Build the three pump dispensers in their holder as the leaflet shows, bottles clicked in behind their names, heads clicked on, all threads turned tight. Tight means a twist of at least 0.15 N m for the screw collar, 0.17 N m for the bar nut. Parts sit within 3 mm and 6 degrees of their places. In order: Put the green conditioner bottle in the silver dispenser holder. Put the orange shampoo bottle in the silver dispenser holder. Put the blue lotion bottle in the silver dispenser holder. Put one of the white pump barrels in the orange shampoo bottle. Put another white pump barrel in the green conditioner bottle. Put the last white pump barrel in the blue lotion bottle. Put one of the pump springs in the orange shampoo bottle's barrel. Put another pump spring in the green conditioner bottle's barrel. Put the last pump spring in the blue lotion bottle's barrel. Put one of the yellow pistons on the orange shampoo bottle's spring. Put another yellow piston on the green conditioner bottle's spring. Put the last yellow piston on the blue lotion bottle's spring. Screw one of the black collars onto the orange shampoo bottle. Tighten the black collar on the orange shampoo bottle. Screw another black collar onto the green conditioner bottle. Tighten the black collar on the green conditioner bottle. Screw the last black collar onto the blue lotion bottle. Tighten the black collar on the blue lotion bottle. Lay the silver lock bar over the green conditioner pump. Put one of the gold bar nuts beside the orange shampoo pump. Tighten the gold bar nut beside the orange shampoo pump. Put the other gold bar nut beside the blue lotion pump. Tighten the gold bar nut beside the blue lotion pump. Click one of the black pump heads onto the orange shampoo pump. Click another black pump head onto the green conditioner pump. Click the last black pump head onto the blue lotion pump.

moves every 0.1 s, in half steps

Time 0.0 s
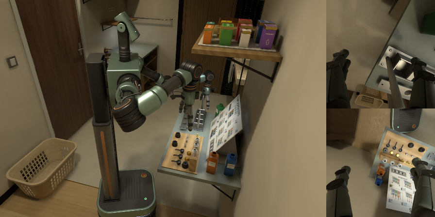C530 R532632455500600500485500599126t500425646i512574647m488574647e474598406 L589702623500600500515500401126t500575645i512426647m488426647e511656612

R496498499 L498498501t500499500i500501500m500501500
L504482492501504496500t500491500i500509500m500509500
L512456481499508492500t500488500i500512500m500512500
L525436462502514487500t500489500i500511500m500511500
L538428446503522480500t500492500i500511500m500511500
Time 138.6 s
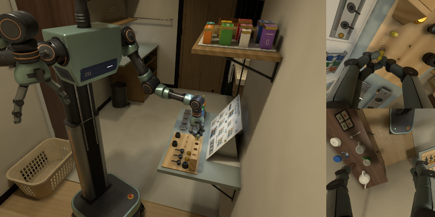C530 R413583388500600500555500583126t500425646i512574647m488574647e337549391 L559701517508600497404507473000t500507644i512491647m488499643e484635556

L526420561500492500500i500517492
L533426575500490500500
L535432581500490500500
L534436584501490502500
L532438586501490502500
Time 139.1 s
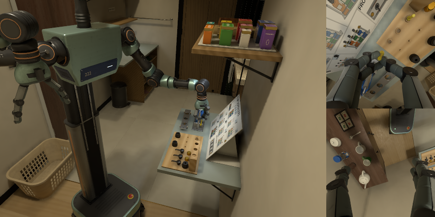C530 R413583388500600500555500583126t500425646i512574647m488574647e337549391 L567682536508600498407507465000t500507644i512491647m488499643e491629572

L529442589500490500500
L523446596500490500500
L517452602500490500500
L513460604500490500500
L507468606500490500500
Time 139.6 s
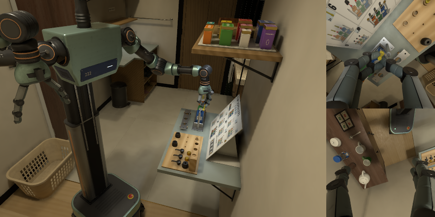C530 R413583388500600500555500583126t500425646i512574647m488574647e337549390 L573670558508600499410507457000t500507644i512491647m488499643e495616593

L501476606500490500500
L497482605500490500500
L495488601500492500500
L496502578500494500500
L496512554500496500500
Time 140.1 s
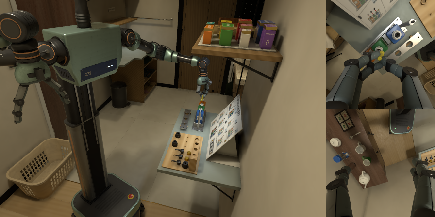C530 R413583388500600500555500583126t500425646i512574647m488574647e337549391 L573666585508600500414507450000t500507644i512491647m488499643e493599611

L497512527
Lt500489495i500518491
hold
hold
hold
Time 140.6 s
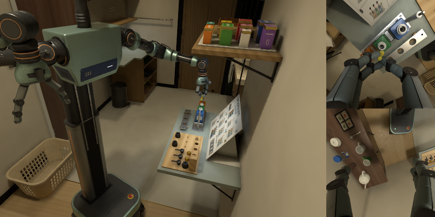C530 R413583388500600500555500583126t500425646i512574647m488574647e337549391 L573668589508600500414507449000t500507644i512491647m488499643e492598612

hold
L496498499
hold
hold
hold
L501508496497500492500t500483491i500523488m500509495
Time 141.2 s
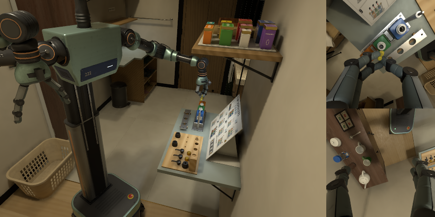C530 R413583388500600500555500583126t500425646i512574647m488574647e337549391 L573668589509600500414507449000t500507644i512491647m488499643e492598612

L505516490495500485500t500481489i500524487m500511494
L502516493496500489500
L501510496
L499508498i500525487
L498510501t500482490
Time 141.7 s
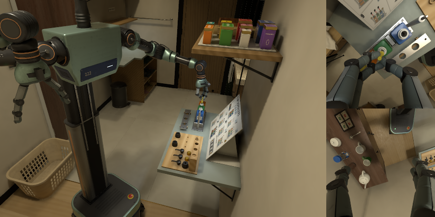C530 R413583388500600500555500583126t500425646i512574647m488574647e337549391 L574672587515599498415512449000t500506644i512491647m488501642e491599613

L498512501499500498500
L498514501
L498508501
L496504501
hold
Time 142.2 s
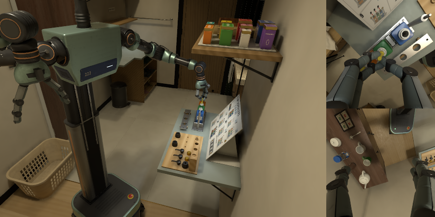C530 R413583388500600500555500583126t500425646i512574647m488574647e337549391 L574674587516599497415512449000t500506644i512492647m488501642e490600612

hold
L498510501
L498518501
L496524501
L497526503
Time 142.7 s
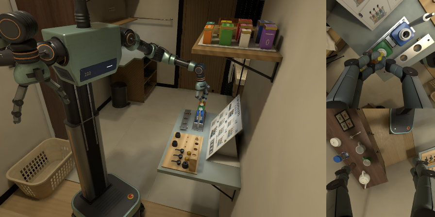C530 R413583388500600500555500583126t500425646i512574647m488574647e337549391 L574677587516599497415513449000t500506644i512491647m488501642e490602611

hold
hold
L497504503t500483491i500526485
L497496503
hold
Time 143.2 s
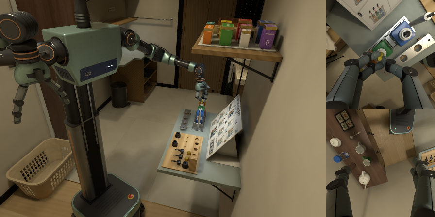C530 R413583388500600500555500583126t500425646i512574647m488574647e337549391 L574677587516599497415512449000t500506644i512492647m488501642e490603611

hold
hold
hold
L498498501t500487494i500520490m500507497
Lt500495498i500507497m500502499
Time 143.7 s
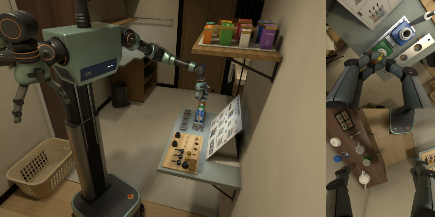C530 R413583388500600500555500583126t500425646i512574647m488574647e337549391 L574677587516599497415512449000t500507644i512492647m488501643e490603611

Lt500501500i500499500m500499500
Lt500502500i500498500m500498500
Lt500503500i500497500m500497500
Lt500504500i500497500m500496500
Lt500509500i500491499m500487502
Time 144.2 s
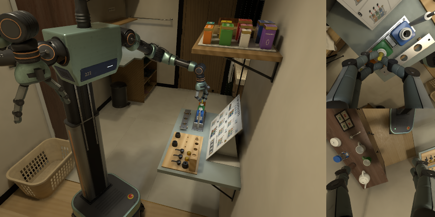C530 R413583388500600500555500583126t500425646i512574647m488574647e337549391 L574677587516599497415512449002t500511644i512487648m488497643e490603611

Lt500509501i500493499m500486503
Lm500487503
hold
L498492501t500502500m500496501
L497466499t500501500m500498501
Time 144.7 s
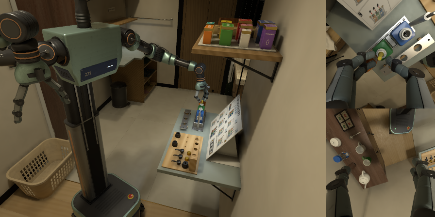C530 R413583388500600500555500583126t500425646i512574647m488574647e337549391 L574677587516599497415512449021t500519645i512481647m488483646e490602611

L495438491
L491430475m500499500
L486444454
L481472433501504502500
L478496414501506502500
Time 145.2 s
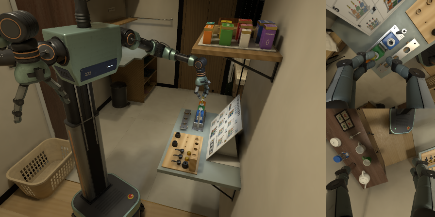C530 R413583388500600500555500583126t500425646i512574647m488574647e337549391 L571664578515599498414512450022t500520645i512481647m488481646e491596614

L477520404501508502500
L476532400501510502500
L474542401501510504500
L474544401501510504500
L473546399501510502500
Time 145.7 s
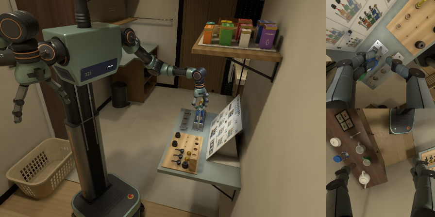C530 R413583388500600500555500583126t500425646i512574647m488574647e337549391 L565674549512599497410510458022t500520645i512481647m488481646e490620594

L474544401501510502500
L474546403501510502500
L476548400501510502500
L476546402503510501500
L476546402501510502500
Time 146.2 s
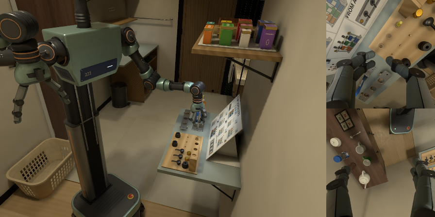C530 R413583388500600500555500583126t500425646i512574647m488574647e337549391 L559686523510599498406509466022t500520645i512481647m488481646e485634567

L474548401501510502500
L476548407501510502500
L480550424501508502500
L487548450500504500500
L492530477
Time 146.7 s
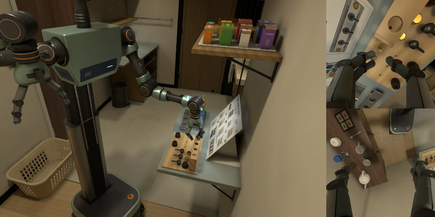C530 R413583387500600500555500583126t500425646i512574647m488574647e337549391 L554699503508600498404507473022t500520645i512481647m488481646e481636546

L496510495
hold
hold
hold
hold
L501498504
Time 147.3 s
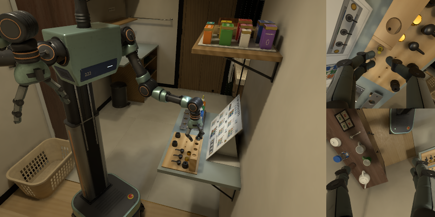C530 R413583388500600500555500583126t500425646i512574647m488574647e337549391 L554700503509600498404508472022t500520645i512481647m488481646e480636546

L503498503
hold
hold
hold
L499518503
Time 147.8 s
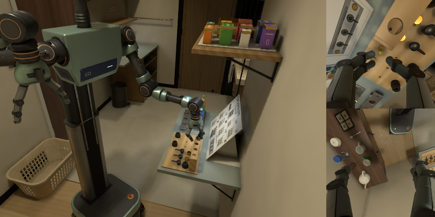C530 R413583388500600500555500583126t500425646i512574647m488574647e337549391 L555700504509600497404508472022t500520645i512481647m488481646e481636546

L501536504
L501540502
L503530501
L501516502
hold
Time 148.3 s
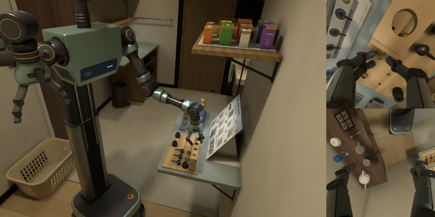C530 R413583388500600500555500583126t500425646i512574647m488574647e337549391 L555708504508600498404507472022t500520645i512481647m488481646e482635544

hold
hold
Lt500497500i500504500m500503500
Lt500496500i500505500m500504500
Lt500496500i500505500m500504500
Lt500496500i500505500m500504500
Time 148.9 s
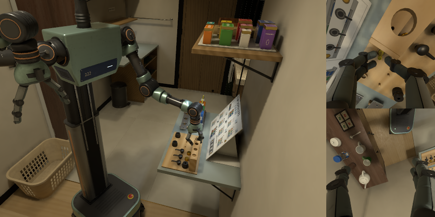C530 R413583388500600500555500583126t500425646i512574647m488574647e337549390 L555708504509600498404508472015t500516645i512485647m488484646e482635544

Lt500496500i500505500m500504500
Lt500496500i500505500m500504500
L498498501500502500500t500496500i500505500m500504500
Lt500496500i500505500m500504500
Lt500496500i500505500m500504500
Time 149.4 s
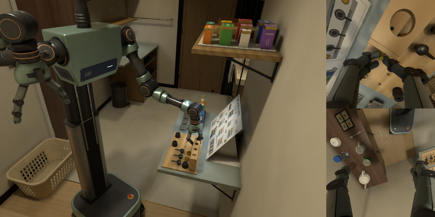C530 R413583388500600500555500583126t500425646i512574647m488574647e337549391 L555708504508600498404508473005t500511645i512490647m488489646e482635544

Lt500501500i500500499m500504500
Li500500499m500504500
Lt500496498i500505498m500501499
Lt500489496i500509497m500505497
Lt500484493i500514494m500508495
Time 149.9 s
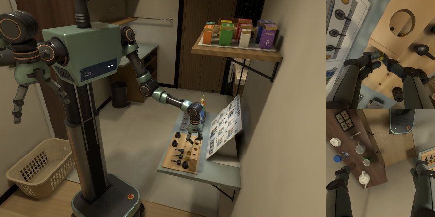C530 R413583388500600500555500583126t500425646i512574647m488574647e337549391 L555708503508600498404508473001t500510645i512491647m488494646e482635544

L499492504t500485493i500515494m500509496
L501468510t500487494i500516493
L503440520t500488494m500505498
L508424542i500517492
L512424564
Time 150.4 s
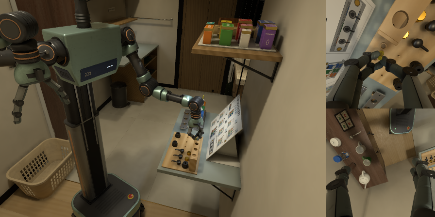C530 R413583387500600500555500583126t500425646i512574647m488574647e337549390 L556697508509600497404508473000t500507644i512491647m488499643e482636549

L515432578
L517438585
L518438587
L518438587
L517440585
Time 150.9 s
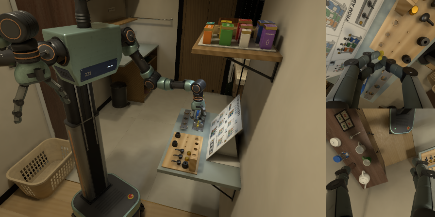C530 R413583388500600500555500583126t500425646i512574647m488574647e337549391 L560680529509600497404508473000t500507644i512491647m488499643e487632570

L516442588500498500500
L517444590
L517446591
L518452593
L519460597
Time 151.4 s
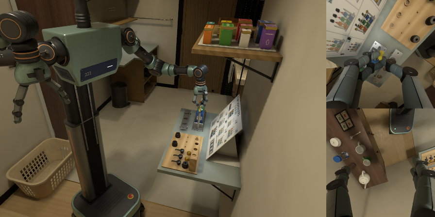C530 R413583388500600500555500583126t500425646i512574647m488574647e337549390 L565666552509600498404508472000t500507644i512491647m488499643e492618594

L519478595
L518498587
L513518567
L508526546
L502520523t500489495i500518491
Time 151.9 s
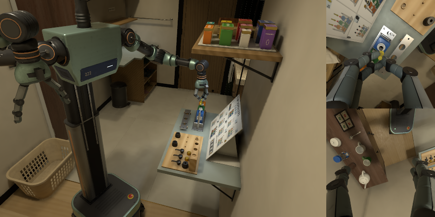C530 R413583388500600500555500583126t500425646i512574647m488574647e337549391 L569667572508600497404507472000t500507644i512491647m488499643e492605607

L498506507
hold
hold
hold
hold
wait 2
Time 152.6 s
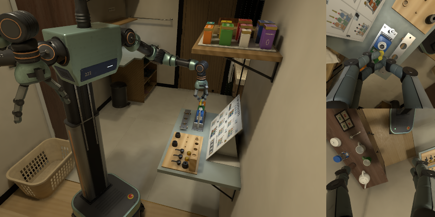C530 R413583388500600500555500583126t500425646i512574647m488574647e337549391 L569668573509600498404508472000t500507644i512491647m488499643e492605607

L497498499
hold
hold
hold
L501506496492500496500t500482491i500523488m500509495
L501514491485500495500t500481490i500525487m500510495
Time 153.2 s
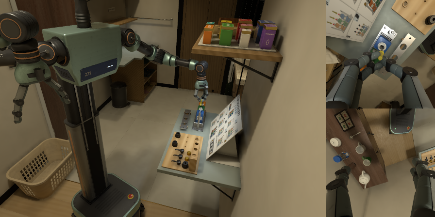C530 R413583388500600500555500583126t500425646i512574647m488574647e337549391 L569669572510599496404508472000t500507644i512491647m488500643e491605608

L500516494488500496500t500481489m500510494
L499512498i500526486m500510495
L499510498497500499500
L500510500
L498512501
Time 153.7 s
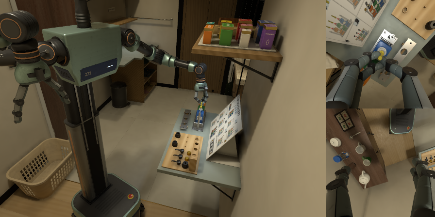C530 R413583388500600500555500583126t500425646i512574647m488574647e337549391 L570673571512599490404508472000t500507644i512492647m488501643e490606608

L496514501
hold
hold
hold
hold
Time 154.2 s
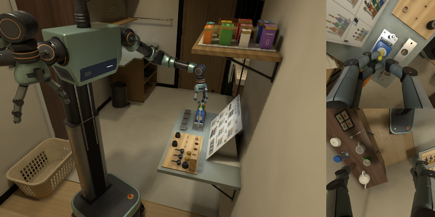C530 R413583388500600500555500583126t500425646i512574647m488574647e337549391 L570674571512599490404509472000t500506644i512492647m488501643e490607607

L498512501
L498522501
L497528503
L497530503
Lt500483491i500527485
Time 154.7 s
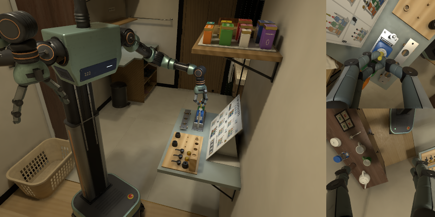C530 R412583388500600500555500583126t500425646i512574647m488574647e337549390 L570677570512599490404509472000t500506644i512491647m488501643e490610606

hold
L499502503
L499494503
L499492503
hold
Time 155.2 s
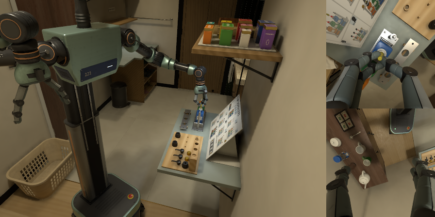C530 R413583388500600500555500583126t500425646i512574647m488574647e337549391 L570677570512599490404508472000t500506644i512492647m488501643e490610606

hold
L496496501
hold
hold
Lt500485493i500523488m500507496
